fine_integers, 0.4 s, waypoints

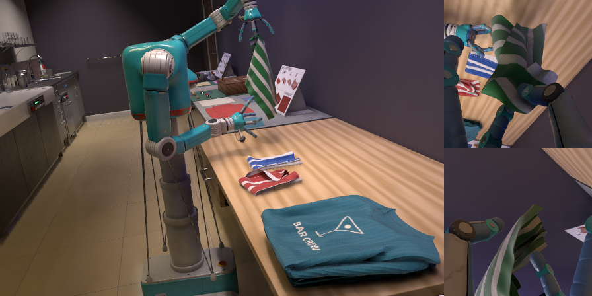R 411 -13 953, 95 30 6, -31 94 16, 45, tips 0 -29 124, 97 0 108, 0 29 123, -96 0 108. L 455 81 1299, 10 -11 -99, 25 97 -8, 0, tips 0 8 122, 76 0 121, 0 -3 120, -75 0 122. Base. Camera 151 -1790 1357, 5 96 -29, 99 -8 -11
41112,-1300,95279,-1080,15180,3749,4468,0,-2917,12365,9656,0,10828,0,2890,12327,-9605,0,10836,45547,8095,129893,3737,30038,-1422,0,0,790,12196,7557,0,12147,0,-314,11953,-7492,0,12166,0,0,0

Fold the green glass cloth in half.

42756,-333,95069,44,14432,3252,4426,0,-2925,12363,9662,0,10847,0,2839,12330,-9527,0,10904,45580,8077,129867,3737,30034,-1424,0,0,-1793,10104,7535,0,12158,0,2735,8953,-7582,0,12232,-6,-1,4
